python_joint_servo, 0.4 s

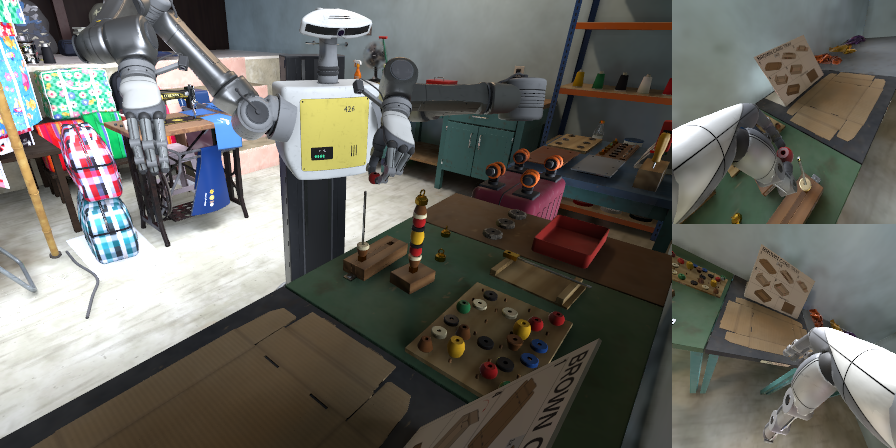R joints 29 147 -46 117 -33 34 162, 423 -473 1079, 0 0 -100, 100 0 0, 104, tips 9 -10 133, 25 112 135, 7 113 135, -11 113 131. L joints 91 45 -66 133 61 -83 114, 530 -61 1022, -2 -36 -93, -100 5 0, 11, tips 17 -31 122, 18 -69 123, 7 -48 68, -11 -46 60. Torso joints 583. Base. Camera 1236 -409 1305, -84 31 -44, 34 94 1
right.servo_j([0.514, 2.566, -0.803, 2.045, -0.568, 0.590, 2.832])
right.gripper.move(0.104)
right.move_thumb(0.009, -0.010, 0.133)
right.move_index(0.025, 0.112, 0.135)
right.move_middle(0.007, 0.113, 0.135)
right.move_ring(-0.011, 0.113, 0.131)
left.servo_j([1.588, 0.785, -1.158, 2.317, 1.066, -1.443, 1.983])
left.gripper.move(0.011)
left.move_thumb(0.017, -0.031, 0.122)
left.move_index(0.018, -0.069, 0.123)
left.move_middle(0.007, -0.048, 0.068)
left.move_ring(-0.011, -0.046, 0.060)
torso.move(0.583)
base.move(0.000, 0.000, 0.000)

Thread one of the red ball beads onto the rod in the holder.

left.servo_j([1.593, 0.729, -1.178, 2.282, 1.038, -1.451, 2.000])
left.gripper.move(0.000)
left.move_thumb(0.016, -0.037, 0.121)
left.move_index(0.019, -0.063, 0.121)
left.move_ring(-0.011, -0.046, 0.061)
